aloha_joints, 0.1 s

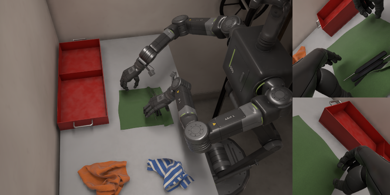R joints 49 50 -60 102 42 -62 40, 518 -232 57, -1 0 -100, 99 17 0, 28, tips 15 25 124, 21 68 125, 4 68 126, -12 69 121, -28 70 110. L joints 76 11 -100 106 35 -85 97, 410 -56 57, 0 0 -100, -100 8 0, 96, tips 15 10 124, 21 -102 125, 4 -104 125, -13 -104 122, -28 -102 104. Torso joints 359. Base. Camera 622 759 1234, -12 -61 -79, -98 18 0
[1.319, 0.191, -1.753, 1.843, 0.616, -1.480, 1.699, 1.00, 0.015, 0.010, 0.124, 0.021, -0.102, 0.125, 0.004, -0.104, 0.125, -0.013, -0.104, 0.122, -0.028, -0.102, 0.104, 0.864, 0.872, -1.041, 1.777, 0.741, -1.088, 0.698, 0.29, 0.015, 0.025, 0.124, 0.021, 0.068, 0.125, 0.004, 0.068, 0.126, -0.012, 0.069, 0.121, -0.028, 0.070, 0.110, 0.359, 0.000, 0.000, 0.000]

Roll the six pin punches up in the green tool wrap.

[1.293, 0.082, -1.756, 1.781, 0.602, -1.529, 1.746, 1.00, 0.015, 0.009, 0.124, 0.021, -0.103, 0.125, 0.004, -0.103, 0.125, -0.013, -0.104, 0.122, -0.028, -0.102, 0.104, 0.863, 0.871, -1.042, 1.776, 0.739, -1.088, 0.699, 0.29, 0.015, 0.025, 0.124, 0.021, 0.068, 0.125, 0.004, 0.069, 0.125, -0.013, 0.068, 0.122, -0.028, 0.070, 0.109, 0.359, 0.000, 0.000, 0.000]
